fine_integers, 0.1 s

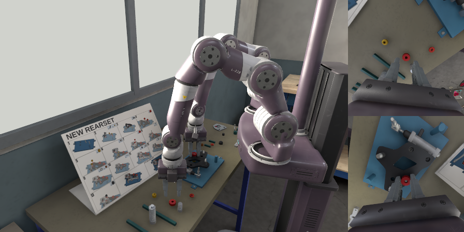R 335 -18 57, 0 0 -100, 94 33 0, 25. L 366 260 61, 0 -1 -100, -97 -26 0, 35. Base. Camera 204 871 623, 23 -89 -39, -97 -25 0
33525,-1770,5667,18123,25618,-17,2456,36648,25968,6099,24869,-19133,58,3486,0,0,0

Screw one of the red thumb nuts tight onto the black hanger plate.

33529,-1696,5604,23946,20292,-48,0,36653,25990,6090,24869,-19134,55,3486,18,13,4
